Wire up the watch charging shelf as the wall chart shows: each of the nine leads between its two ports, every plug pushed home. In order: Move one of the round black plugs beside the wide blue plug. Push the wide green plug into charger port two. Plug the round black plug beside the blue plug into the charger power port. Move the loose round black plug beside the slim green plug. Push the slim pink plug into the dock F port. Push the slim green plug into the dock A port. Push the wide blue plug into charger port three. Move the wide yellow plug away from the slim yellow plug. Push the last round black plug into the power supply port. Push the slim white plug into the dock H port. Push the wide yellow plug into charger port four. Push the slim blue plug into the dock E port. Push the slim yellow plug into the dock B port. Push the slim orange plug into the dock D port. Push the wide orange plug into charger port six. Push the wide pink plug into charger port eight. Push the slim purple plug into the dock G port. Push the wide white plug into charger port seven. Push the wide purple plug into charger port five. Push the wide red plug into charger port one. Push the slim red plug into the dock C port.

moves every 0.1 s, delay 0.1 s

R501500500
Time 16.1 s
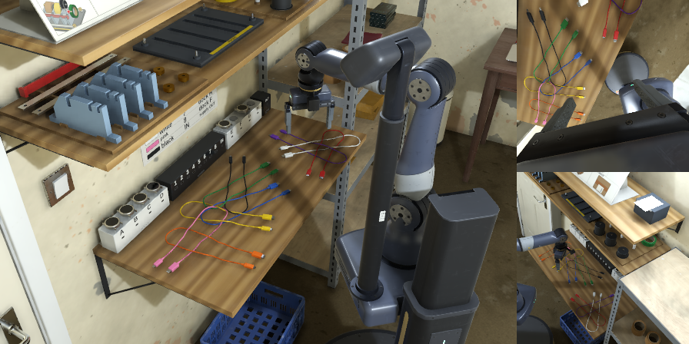C537 R533720602500600500598500519110e597652547

hold
B500500501
R502499501 B500500502
R503499501500501500500 B501500504
R503499502 B501499505
R503500502500501500500 B501499505
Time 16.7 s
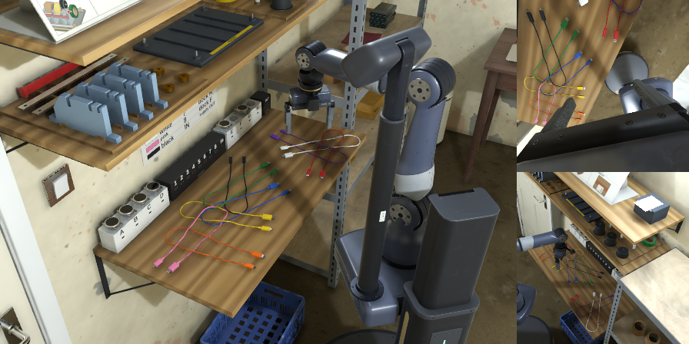C537 R533720602500600500598500519110e597652547

R504500502500502500500 B501499506
R504500502 B501499508
R505500503500502500500 B501499509
R505499503 B501499510
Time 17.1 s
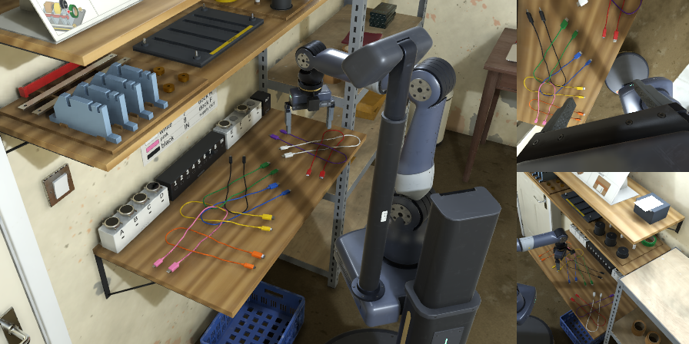C537 R533720602500600500598500519110e597652547

R505499503500502500500 B501499511
R506500504500503500500 B502499511
R507500504500503500500 B502499512
R506500505500502500500 B502498514
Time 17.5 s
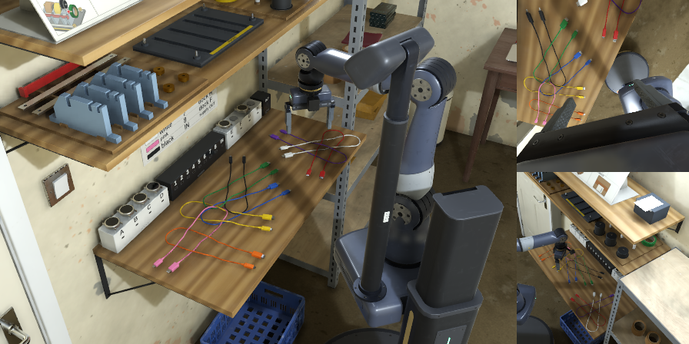C537 R533720602500600500598500519110e598652548

R506499504500502500500 B502498515
R508499505500503500500 B502498516
R508500505500504500500 B502498516
R508500505500504500500 B503498517
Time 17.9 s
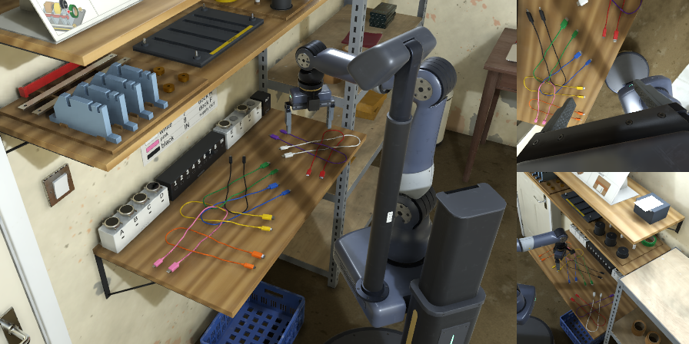C537 R533720602500600500598500519110e598652548

R508500506500503500500 B503498518
R508500506500503500500 B503498518
R509499506500504500500 B503498519
R510499507500504500500 B503498520
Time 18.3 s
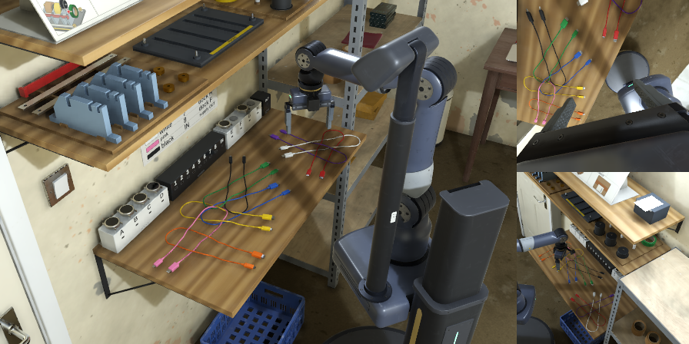C537 R533720602500600500598500519110e598652549

R509500507500504500500 B503498521
R510500506500504500500 B503497522
R510500507501505500500 B503497522
R510499507501505500500 B503498523
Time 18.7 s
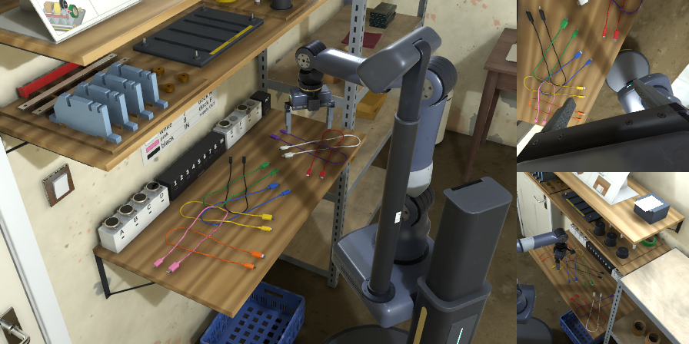C537 R533720602500600499598500520110e599652549

R510499507500505500500 B503498523
R510500507500504500500 B503497523
R511500508500504500500 B504497523
R511500508500505500500 B504497524
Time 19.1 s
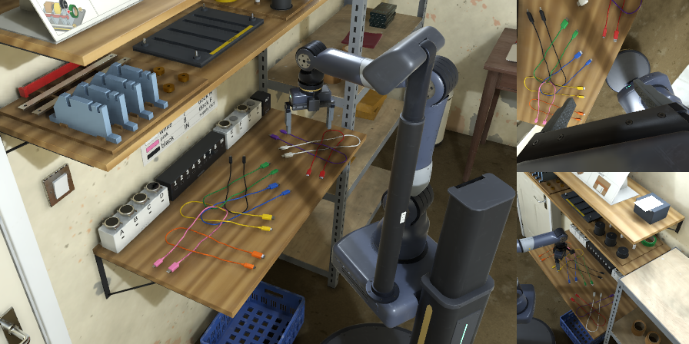C537 R533720602500600500598500520110e599652550

R511500508500505500500 B504497525
R511500507500505500500 B503497525
R511499508500505500500 B503498525
R511499508500505500500 B504498525
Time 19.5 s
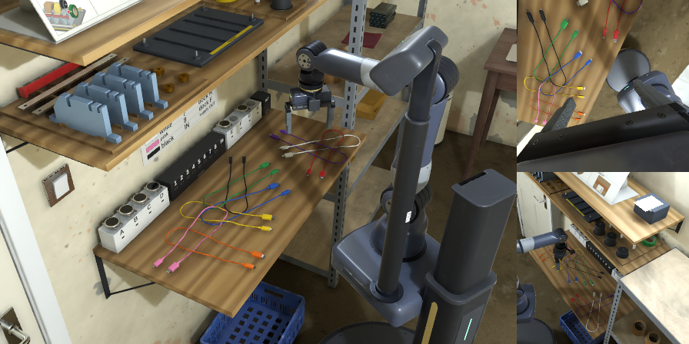C537 R533720602500600500598500519110e600652550

R511500508500505500500 B504497526
R511500508500505500500 B504497526
R512500508500505500500 B504497525
R511500508500505500500 B504497525
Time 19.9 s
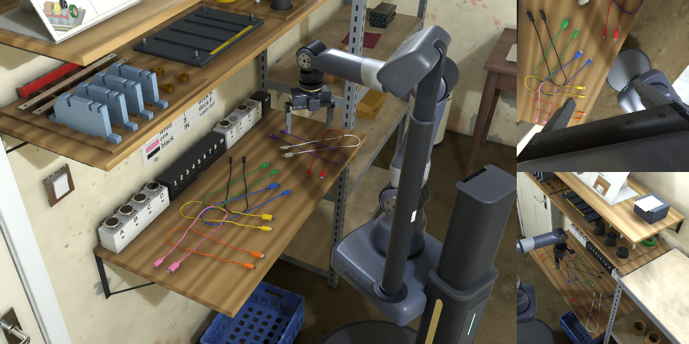C537 R533720602500600500598500520110e600652551

R511500508500505500500 B503497525
R511499508500505500500 B503497526
R511499508501505499500 B504497525
R510500508501505499500 B504497525
